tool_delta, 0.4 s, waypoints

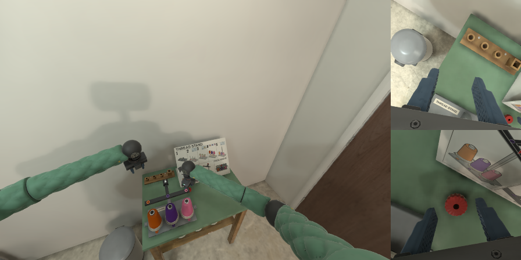R -42 848 560, 0 100 0, 49 0 87, 54. L -343 619 532, -17 96 23, 80 0 60, 47. Camera 886, 0 54 84, 100 0 0

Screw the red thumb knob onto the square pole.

R500500520500501500500 L500500500
